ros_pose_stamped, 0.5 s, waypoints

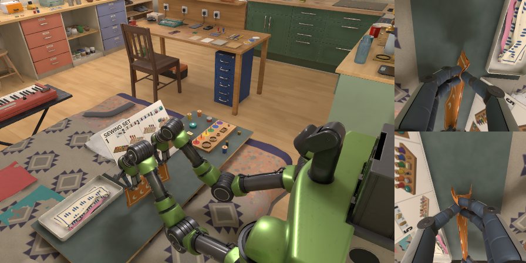R 739 -103 155, 7 0 -100, -100 3 -7, 0, tips 0 -7 145, 12 5 146, -12 5 146. L 742 88 155, 7 0 -100, 100 3 7, 0, tips 0 10 146, 12 -6 147, -12 -5 147. Base. Camera -4 666 1042, 47 -68 -56, -83 -56 -1
right_pose: {position: {x: 0.7389, y: -0.1032, z: 0.1553}, orientation: {x: -0.695, y: 0.718, z: -0.023, w: 0.026}}
right_gripper: {position: 0.0000}
right_thumb: {thumb_x: 0.0000, thumb_y: -0.0066, thumb_z: 0.1446}
right_index: {index_x: 0.0115, index_y: 0.0045, index_z: 0.1460}
right_middle: {middle_x: -0.0115, middle_y: 0.0052, middle_z: 0.1463}
left_pose: {position: {x: 0.7417, y: 0.0878, z: 0.1545}, orientation: {x: 0.696, y: 0.717, z: 0.024, w: 0.025}}
left_gripper: {position: 0.0000}
left_thumb: {thumb_x: 0.0000, thumb_y: 0.0101, thumb_z: 0.1457}
left_index: {index_x: 0.0115, index_y: -0.0060, index_z: 0.1467}
left_middle: {middle_x: -0.0115, middle_y: -0.0051, middle_z: 0.1472}
base: {forward: 0.0000, left: 0.0000, turn_left: 0.000}

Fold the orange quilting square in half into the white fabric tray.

right_pose: {position: {x: 0.7390, y: -0.1024, z: 0.1552}, orientation: {x: -0.695, y: 0.719, z: -0.024, w: 0.026}}
right_thumb: {thumb_x: 0.0000, thumb_y: 0.0161, thumb_z: 0.1313}
right_index: {index_x: 0.0115, index_y: -0.0137, index_z: 0.1365}
right_middle: {middle_x: -0.0115, middle_y: -0.0138, middle_z: 0.1365}
left_pose: {position: {x: 0.7420, y: 0.0891, z: 0.1547}, orientation: {x: 0.696, y: 0.718, z: 0.024, w: 0.026}}
left_thumb: {thumb_x: 0.0000, thumb_y: -0.0152, thumb_z: 0.1312}
left_index: {index_x: 0.0115, index_y: 0.0135, index_z: 0.1362}
left_middle: {middle_x: -0.0115, middle_y: 0.0152, middle_z: 0.1364}
base: {forward: 0.0011, left: 0.0913, turn_left: 0.000}
